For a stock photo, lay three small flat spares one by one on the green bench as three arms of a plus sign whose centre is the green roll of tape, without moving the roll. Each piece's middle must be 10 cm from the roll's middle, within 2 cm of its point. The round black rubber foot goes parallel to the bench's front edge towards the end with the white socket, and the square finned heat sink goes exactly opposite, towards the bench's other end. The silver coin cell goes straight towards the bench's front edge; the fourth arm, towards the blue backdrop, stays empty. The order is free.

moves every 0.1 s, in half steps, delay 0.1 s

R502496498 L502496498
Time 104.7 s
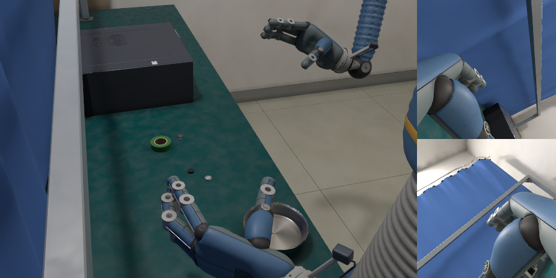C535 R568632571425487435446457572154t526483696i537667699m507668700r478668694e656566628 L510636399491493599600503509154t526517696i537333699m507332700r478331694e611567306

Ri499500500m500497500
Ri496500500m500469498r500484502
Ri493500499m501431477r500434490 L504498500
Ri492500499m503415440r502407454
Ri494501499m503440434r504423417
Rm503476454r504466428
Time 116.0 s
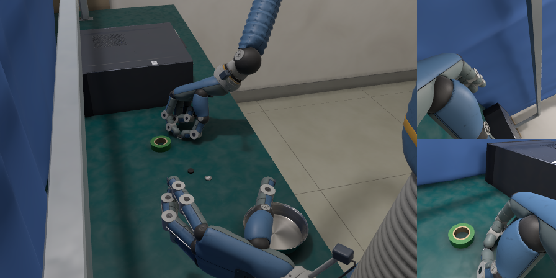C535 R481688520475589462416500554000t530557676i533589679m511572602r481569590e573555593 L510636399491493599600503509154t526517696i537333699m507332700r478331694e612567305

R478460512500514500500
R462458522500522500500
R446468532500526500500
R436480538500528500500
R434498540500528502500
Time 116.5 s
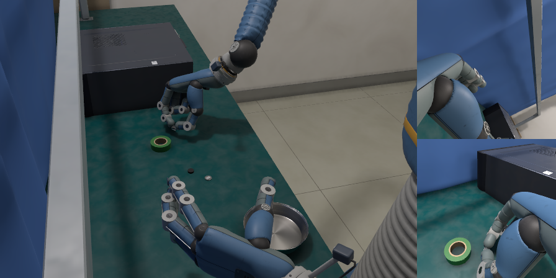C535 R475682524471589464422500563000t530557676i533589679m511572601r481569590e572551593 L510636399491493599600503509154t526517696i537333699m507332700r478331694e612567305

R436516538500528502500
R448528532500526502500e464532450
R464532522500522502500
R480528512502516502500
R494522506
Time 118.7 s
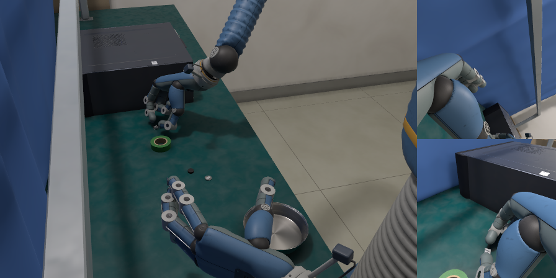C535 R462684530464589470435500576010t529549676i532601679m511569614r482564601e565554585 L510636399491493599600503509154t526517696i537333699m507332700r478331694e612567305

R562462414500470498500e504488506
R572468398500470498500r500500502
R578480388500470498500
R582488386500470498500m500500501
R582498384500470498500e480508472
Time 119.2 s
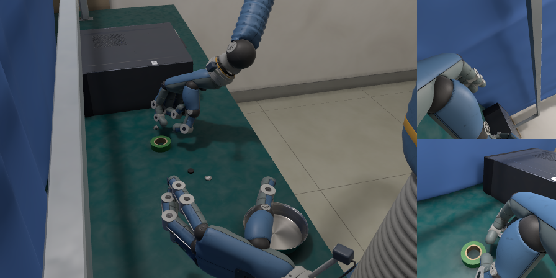C535 R475678512471589465422499562010t529549676i532601679m511570619r481565606e567550587 L510635399491493599600503509154t526517696i537333699m507332700r478331694e612567305

R582504386500470498500e478514468
R574512396500468498500
R564516410500470498500
R548518434498474498500
R536516452498480498500
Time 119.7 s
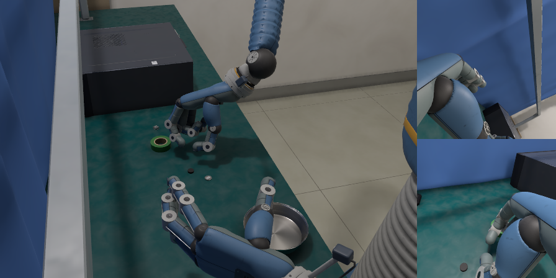C535 R490680490480590461410499544010t529549676i532601679m511570620r481565606e564552583 L510636399491493599600503509154t526517696i537333699m507332700r478331694e611567305

R522510474498488500500
hold
hold
hold
hold
R492504480
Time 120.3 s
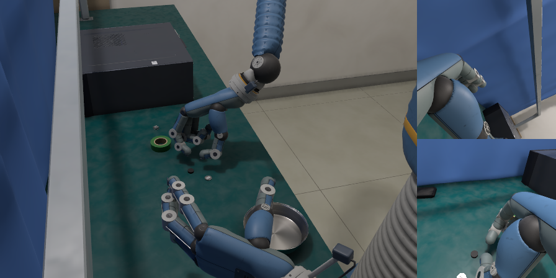C535 R494682485483589459408500538010t529549676i532601679m511570620r481565606e563553581 L510636399491493599600503509154t526517696i537333699m507332700r478331694e612566305

R484512462500498498500
R482522454
R486526462
R494524478
R500518490
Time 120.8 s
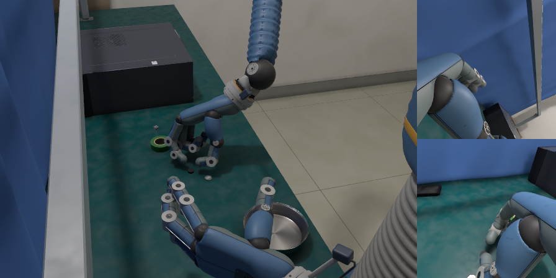C535 R491686479485590458407501537010t529549676i532601679m511570620r481565606e559555575 L509636399491493599600502509154t526517696i537333699m507332700r478331694e612566305

R502512496
R502508500
hold
hold
hold
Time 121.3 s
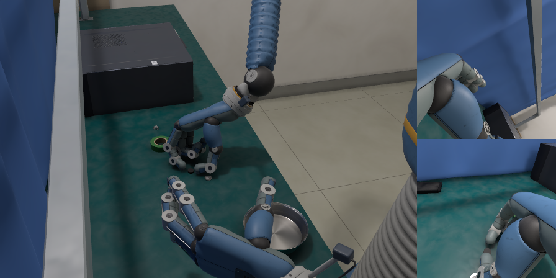C535 R490689478484590458407501537010t529549676i532601679m511570620r481565606e558557572 L510636399491493599600503509154t526517696i537333699m507332700r478331694e612566305

hold
Rt500505500i500495500
R504498500
Ri500494500
Rt500503500i501494500
Ri501494500
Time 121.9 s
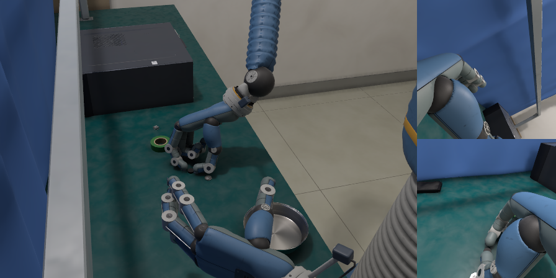C535 R490689478484590458407501537002t529554676i532594679m511570620r481565606e558557572 L510636399491493599600503509154t526517696i537333699m507332700r478331694e612566305

Rt500503500i501494500
Rt500504500i500494500
Rt500500499i500498499
Rt501503498i501497497m500500497r500500497
Rt501505497i501495496m500499495r500500495
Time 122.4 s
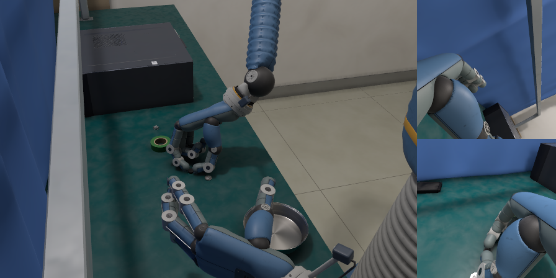C535 R490689478484590458407501537000t529555677i533590680m511570620r481565606e558557572 L510636399491493599600503509154t526517696i537333699m507332700r478331694e611566305

Rm500499495r500500495
Rt500507497i501494497m500500495r500500495
R502492498m500500495r500500495
R500486498m500500495r500501495e498502496
R498476500502504502500m500500495r500501496
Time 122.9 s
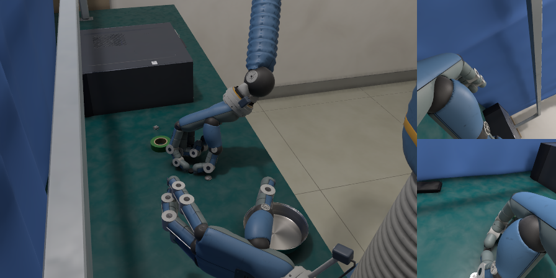C535 R490689478484590458407501537000t529555676i533590679m511569611r481565598e558557572 L510636399491493599600503509154t526517696i537333699m507332700r478331694e611566305

R492466504502514502500t501506498m500500495r500501496
R482460506502524504500m500500495r500501496
R470458508504536506500m500501496r500501496
R458468510506542508500
R450482512506546508500m500502497r500502498
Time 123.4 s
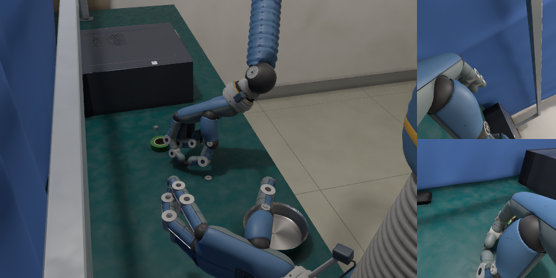C535 R486683480476589462414498550000t530555676i533590679m511570604r481567591e557556571 L510635399491493599600503509154t526517696i537333699m507332700r478331694e612566305

R448502514506546508500
R450518514506546508500e472546416
R460528510506542508500e476552416
R472532506506536506500e482554424
R484530504504524506500e488544440
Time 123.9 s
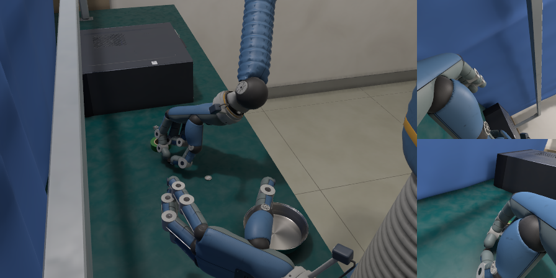C535 R475685483462589476434492574000t530555676i533590679m511572601r481569590e551561558 L509636399491493599600503509154t526517696i537333699m507332700r478331694e612566305

R492522502
R498516502
hold
R502504500
hold
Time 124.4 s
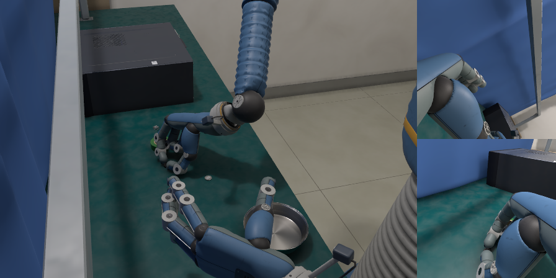C535 R473689484458589480440490579000t530555676i533590679m511572601r481569590e550566551 L510635399491493599600503509154t526517696i537333699m507332700r478331694e612566305

hold
R502500500t500505498i501495498
R502498500t500501499i500498499
Rt500499500i500501500
R502494500t500497501i500502500
